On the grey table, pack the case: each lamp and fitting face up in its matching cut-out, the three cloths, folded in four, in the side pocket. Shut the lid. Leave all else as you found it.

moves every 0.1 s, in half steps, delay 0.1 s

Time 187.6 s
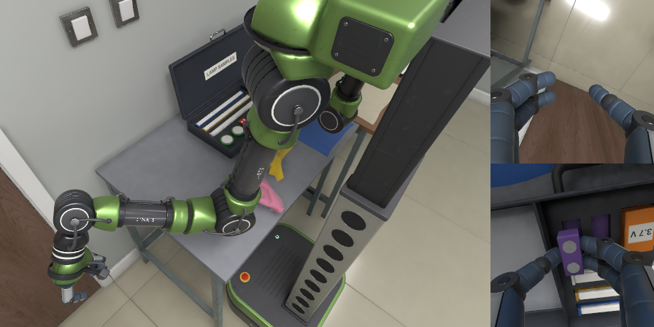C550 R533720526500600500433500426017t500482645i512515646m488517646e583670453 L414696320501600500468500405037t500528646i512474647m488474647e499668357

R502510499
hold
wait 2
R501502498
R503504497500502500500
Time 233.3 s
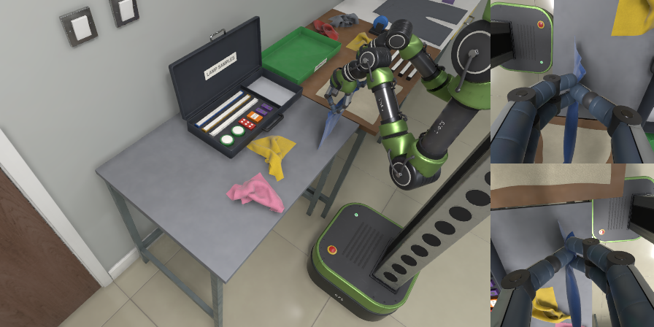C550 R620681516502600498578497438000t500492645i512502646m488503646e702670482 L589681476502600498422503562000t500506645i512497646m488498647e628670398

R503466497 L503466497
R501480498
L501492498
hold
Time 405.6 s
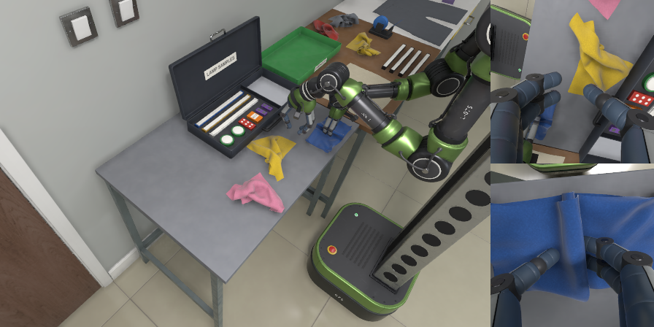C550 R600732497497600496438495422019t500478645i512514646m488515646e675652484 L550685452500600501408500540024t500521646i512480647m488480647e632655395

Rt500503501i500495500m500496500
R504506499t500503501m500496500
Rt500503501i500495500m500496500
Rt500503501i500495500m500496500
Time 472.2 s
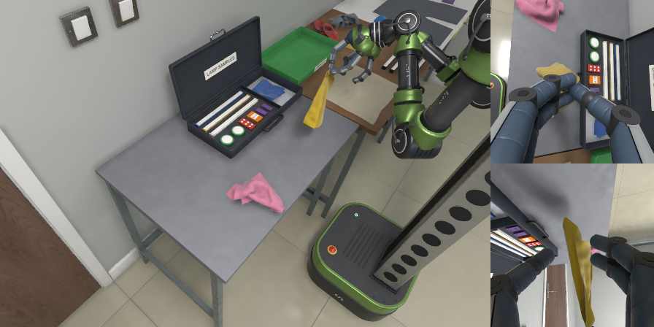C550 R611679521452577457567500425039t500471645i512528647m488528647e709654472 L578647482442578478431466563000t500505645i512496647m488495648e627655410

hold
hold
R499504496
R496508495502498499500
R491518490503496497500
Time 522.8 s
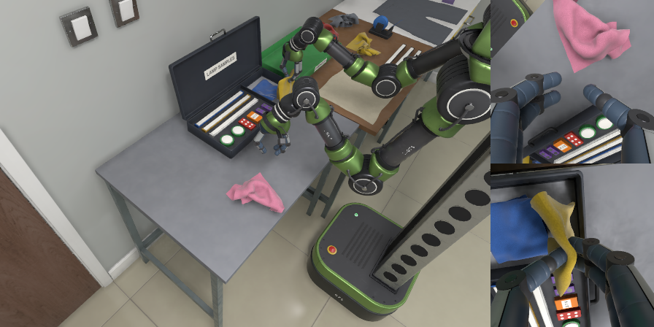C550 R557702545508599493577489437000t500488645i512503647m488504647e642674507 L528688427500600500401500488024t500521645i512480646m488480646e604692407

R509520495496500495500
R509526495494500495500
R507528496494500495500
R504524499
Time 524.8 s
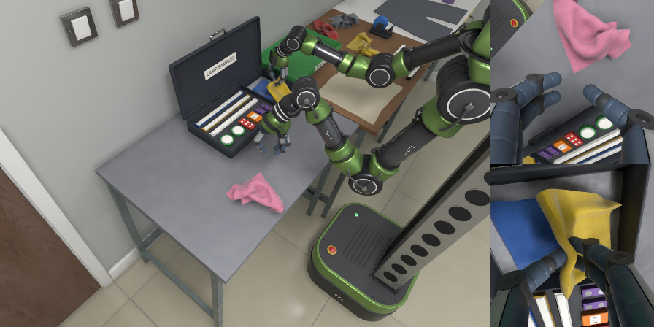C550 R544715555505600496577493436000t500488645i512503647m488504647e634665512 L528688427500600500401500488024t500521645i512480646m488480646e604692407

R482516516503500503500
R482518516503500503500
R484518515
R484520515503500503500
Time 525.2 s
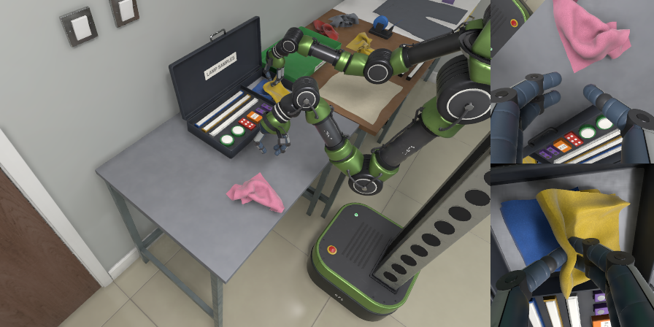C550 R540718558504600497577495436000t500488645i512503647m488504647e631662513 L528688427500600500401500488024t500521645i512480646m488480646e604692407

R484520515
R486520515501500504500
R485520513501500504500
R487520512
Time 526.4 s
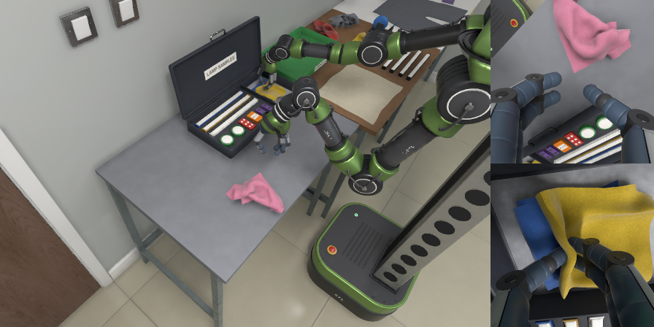C550 R534728563502600498577498436000t500488645i512503647m488504647e623648518 L528688427500600500401500488024t500521645i512480646m488480646e604692407

hold
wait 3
R506496498
hold
R506496498
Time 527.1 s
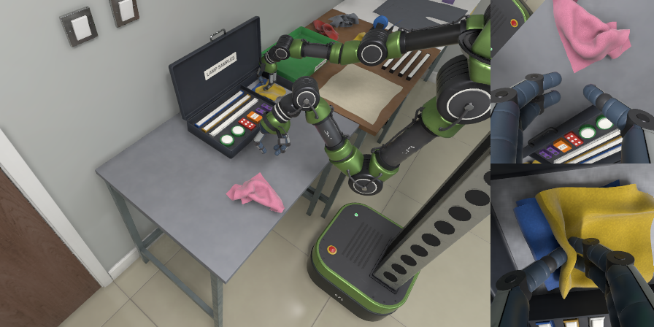C550 R534728563502600499577498436000t500488645i512503647m488504647e623648518 L528688427500600500401500488024t500521645i512480646m488480646e604692407

hold
hold
hold
R504496501501500502500t500510496i500493496m500492496
R504496501502500501500t500499499i500506499m500505499
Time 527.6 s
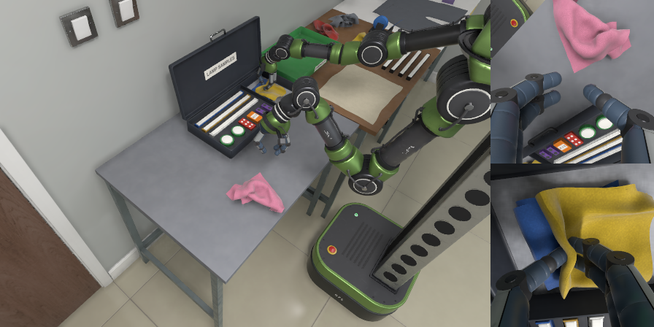C550 R534727563502600499577498436000t500488645i512503647m488504647e623648518 L528688427500600500401500488024t500521645i512480646m488480646e604692407

R502496501503500503500t500487500i500520500m500519499
R501496502503500503500t500483500i500524500
R501496502504500505500t500485501i500520500m500520500
R499496502504500505500
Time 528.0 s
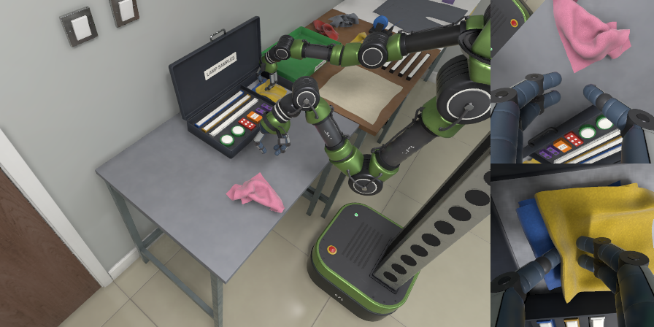C550 R534727564500600500577500436027t500475645i512521647m488519647e624650517 L528688427500600500401500488024t500521645i512480646m488480646e604692407

R499496502504500505500m500507500
R499496504504500505500
R499496504504500505500
R499496504504500505500
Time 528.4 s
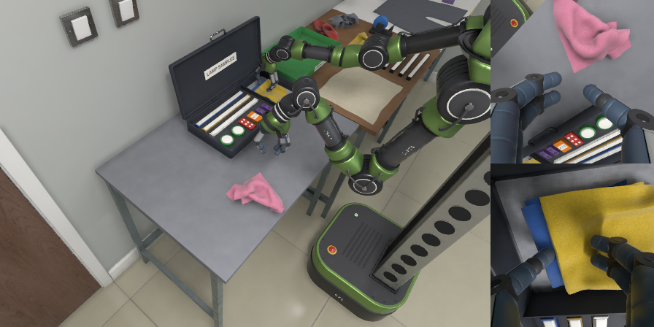C550 R533727565497600502577504437040t500471646i512528646m488528647e625652517 L528688427500600500401500488024t500521645i512480646m488480646e604692407

R499496502504500505500
R499496502504500505500
R499496502
R501498502503500503500
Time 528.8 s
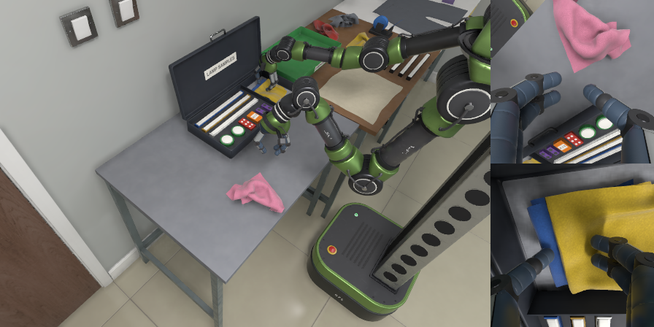C550 R532727565494600504577507437040t500471646i512528646m488528647e626653516 L528688427500600500401500488024t500521645i512480646m488480646e604692407

R502498501
hold
hold
hold
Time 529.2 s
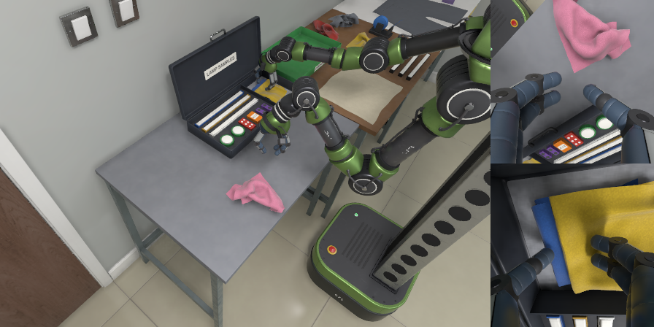C550 R531727566493600506577509437040t500471646i512528646m488528647e626654516 L528688427500600500401500488024t500521645i512480646m488480646e604692407

R504492499
R506486498
R505474496
R505464496
R509454495
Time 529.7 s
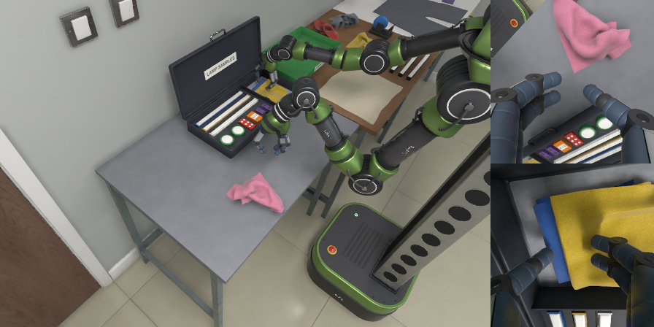C550 R532723565493600505577509437040t500471646i512528646m488528647e627656516 L528688428500600500401500488024t500521645i512480646m488480646e604692407

R517450493
R527442486500502500500
R538432481
R547424474501504502500
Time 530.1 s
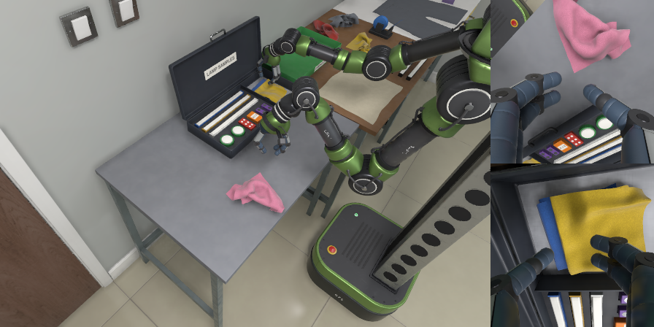C550 R535714563493600506576509436040t500471646i512528646m488528647e632662513 L528688428500600500401500488024t500521645i512480646m488480646e604692407

R554422470501506502500
R554422470
R552428472502504499500
R541442477
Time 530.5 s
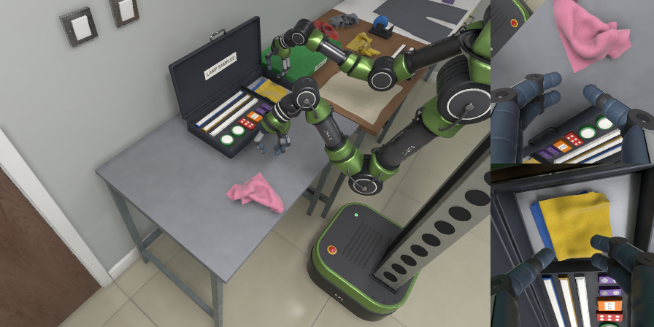C550 R544701559492599507574511434040t500471646i512528646m488528647e638670510 L528688427500600500401500488024t500521645i512480646m488480646e604692407

R530458483499504498500
R518476491
hold
R504496499500500500500
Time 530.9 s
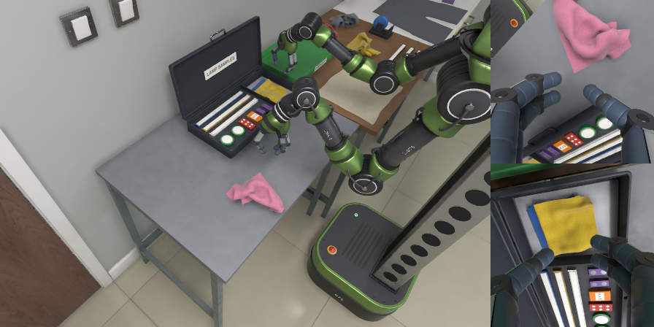C550 R548695556492599507573510433040t500471646i512528646m488528647e640671509 L528688427500600500401500488024t500521645i512480646m488480646e604692407

hold
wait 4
R501500502
hold
hold
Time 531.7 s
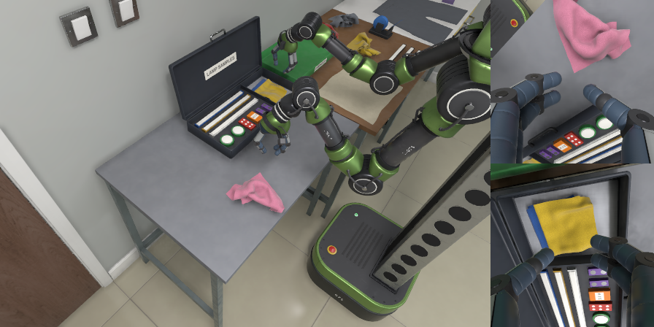C550 R547695557492599507573510433040t500471646i512528646m488528647e640671509 L528688427500600500401500488024t500521645i512480646m488480646e604692407

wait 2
R502496499 L502500499
R502492499e498490501 Le502494499
R502486499e498484501 Le508488498
R504478499e498478501 Le513482496
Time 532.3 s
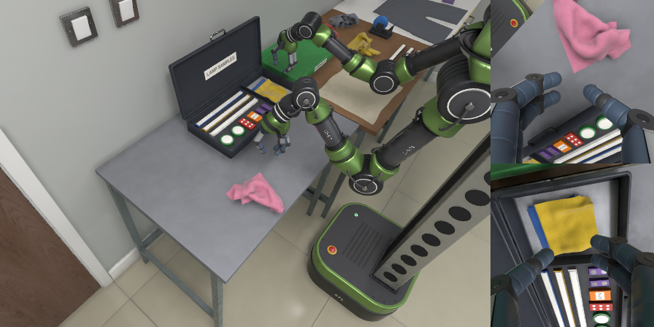C550 R547694557492599507573510433040t500471646i512528646m488528647e639670509 L528688428500600500401500488024t500521645i512480646m488480646e605691407

R504472499e498472501 Le517478495
R504468499e498466501 Le519474492
R502462499e498460501 Le522468491
R502458499e498456501 Le526464490
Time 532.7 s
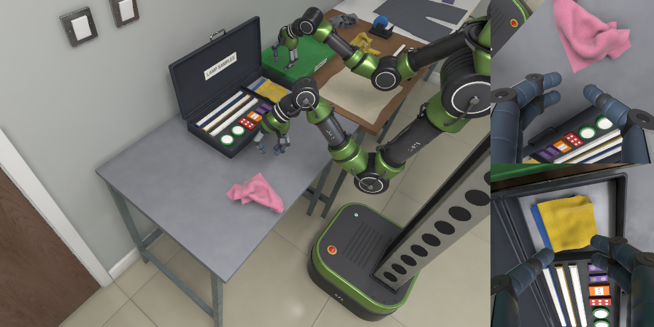C550 R547689556492599507573510433040t500471646i512528646m488528647e639665509 L528688427500600500401500488024t500521645i512480646m488480646e608687406

R502454499e498452501 L502500501e528460490
R504450499e498448501 Le528456490
R504448499e498446501 Le528454490
R502446499e498446501 Le526452490
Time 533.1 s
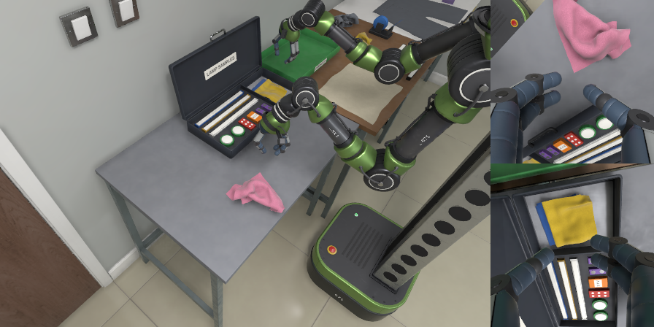C550 R547681556492599507573510433040t500471646i512528646m488528647e639657509 L528689428500600500401500488024t500521645i512480646m488480646e613680404

R502444501e496446501 Le526452490
R502442501e497444503 Le524452491
R502444501e496444501 Le522450491
R504446499e498444501 Le521450492
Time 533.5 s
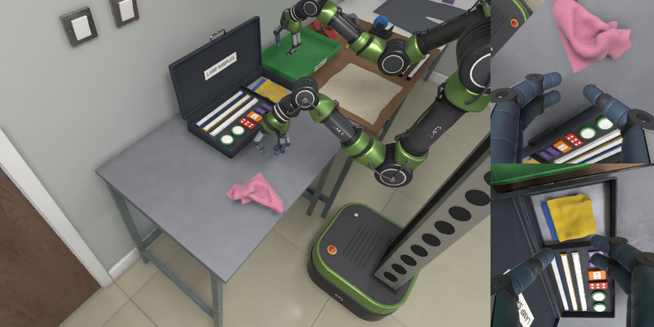C550 R547671557492599507573510433040t500471646i512528646m488528647e639648509 L528689428500600500401500488024t500521645i512480646m488480646e618671402

R504448499e498446501 Le521450492
R504450499e498446501 Le519450492
R502452499e498448501 Le515452494
R502458499e498454501 Le513456494
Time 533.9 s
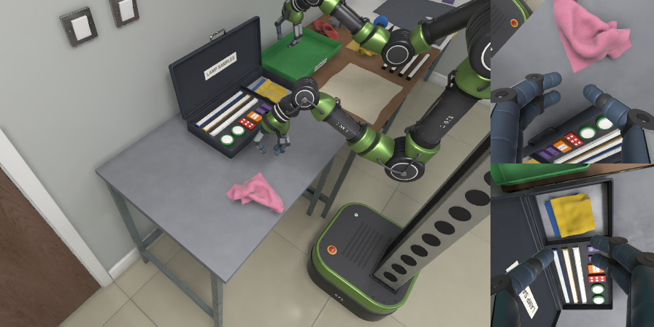C550 R547664557492599507573510433040t500471646i512528646m488528647e639641509 L528689428500600500401500488024t500521645i512480646m488480646e621665401

R502462499e498460501 L502496499e510462497
R504468499e498466501 Le506468498
R504474499e498472501
R502480499e498480501
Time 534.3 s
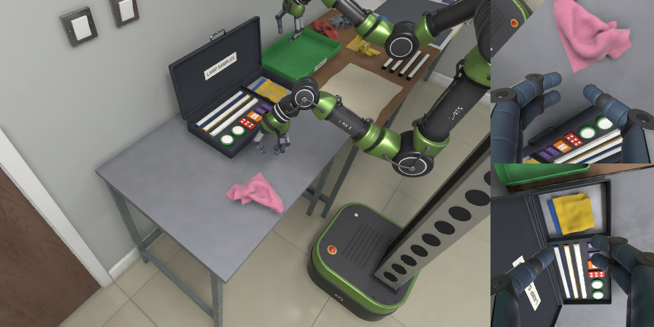C550 R547657556492599507573510433040t500471646i512528646m488528647e640633509 L528688428500600500401500488024t500521645i512480646m488480646e623657400

R502484499e496486501
hold
hold
hold
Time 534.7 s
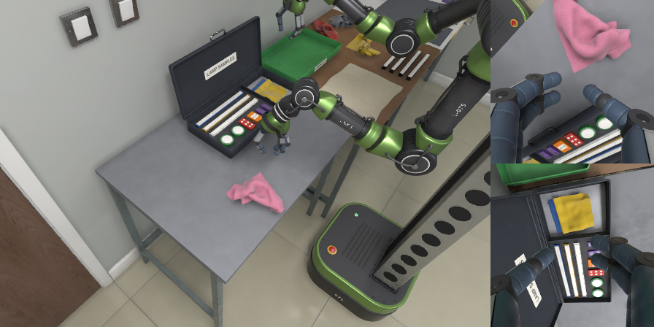C550 R547656556492599507573510433040t500471646i512528646m488528647e639631509 L528688428500600500401500488024t500521645i512480646m488480646e624655400

R504498501 Lt500502500i500499500m500498500
R513500496498500501500 L502504501500498500500t500503500i500497500m500497500
R528504490494500502500 L501510504500494500500
R548508478491502505500 L498522509500490500500
R568510470487502506500 L497534511500486500500
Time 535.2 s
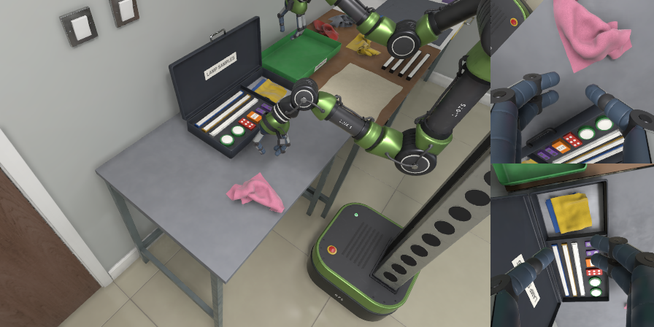C550 R551656555491600504573509432040t500471646i512528646m488528647e643634508 L528690428500600500401500486029t500524645i512477646m488477646e624655400

R582514461483502507500 L496542514500484500500
R592516458481502508500 L496548514500482500500
R595518455479504506500 L494550516501480502500
R595520455477504507500 L492550517501480502500
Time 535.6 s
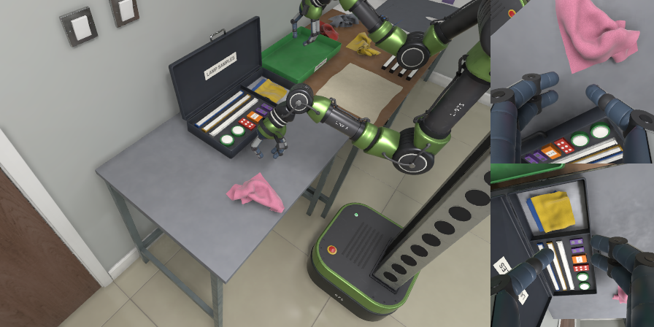C550 R565659548486599495572506430040t500471646i512528646m488528647e655643504 L527699431500600500403501475030t500524645i512477646m488477646e622655401

R595522454478504509500 L492550515500480500500
R595524454478504511500 L494548514500480500500
R592530452477504515500 L495546512500482500500
R590536451476506519500 L496542509500484500500
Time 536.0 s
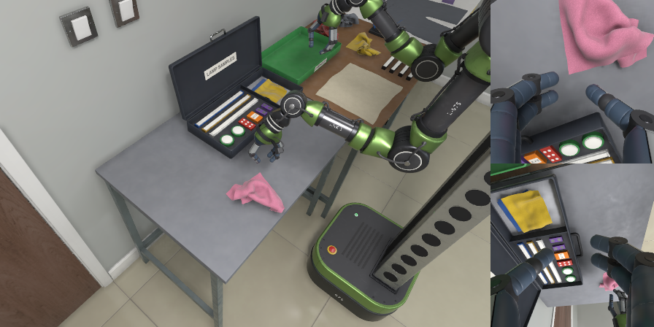C550 R581664539480596482570502428040t500471646i512528646m488528647e671651499 L525708433501600500407501464030t500524645i512477646m488477646e619655402

R587542449476508524500 L495538506500484500500
R585546448474510526500 L495536504500486500500
R583548449475510528500 L495536504502486499500
R581548449475512528500 L495536504501486498500
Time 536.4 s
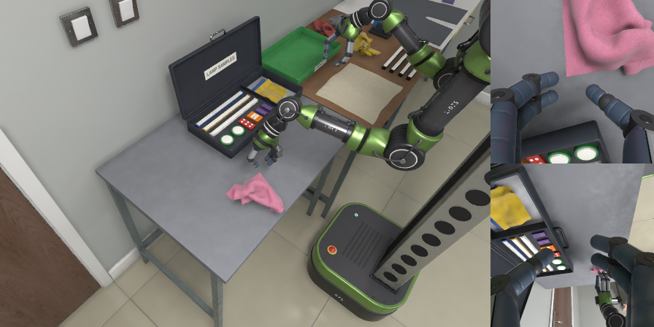C550 R595671530464589470565501424040t500471646i512528646m488528647e692655487 L524714434501600501410501456030t500524645i512477646m488477646e617655404

R580546452476510526500 L497534503501486498500
R572542454478510525500 L496532501500488500500
R558534464483508520500 L498526501500490500500
R542524473487506514500 L498518501
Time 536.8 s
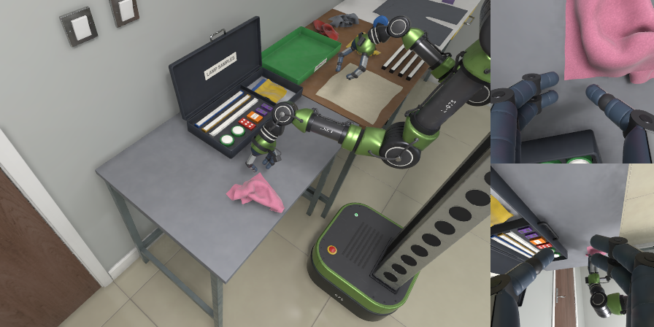C550 R607679522450578462561501420040t500471646i512528646m488528647e709654473 L523720435502600501414502449030t500524645i512477646m488477646e614654405

R523514485492502509500
R510506493
L500500500
hold
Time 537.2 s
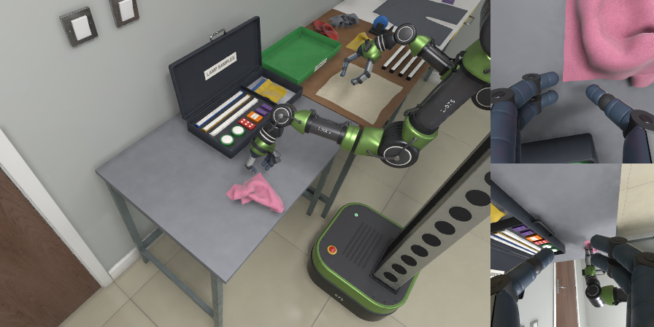C550 R610680520446574460560500420040t500471646i512528646m488528647e712653470 L523722435502600501415502448030t500524645i512477646m488477646e614654405

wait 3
L502502499
L501508498
L503516497
L503522495
